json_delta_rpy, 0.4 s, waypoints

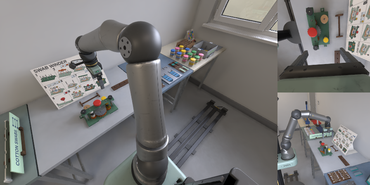R 539 -31 230, 1 0 -100, 100 -1 1, 110. Base. Camera -6 100 675, 53 -43 -73, -64 -77 0

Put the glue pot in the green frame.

{"arm": {"position": {"x": -4.7, "y": -0.6, "z": 1.8}, "rotation": {"roll": 0.0, "pitch": 0.1, "yaw": 0.0}}}
